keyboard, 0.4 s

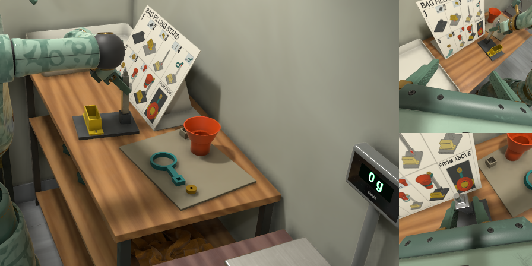R -163 869 1646, 63 75 20, 32 -1 -95, 31. L -464 694 1937, 72 63 -27, -39 4 -92, 110. Camera 1003, 4 52 85, 100 -8 0

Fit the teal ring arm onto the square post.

R> z24
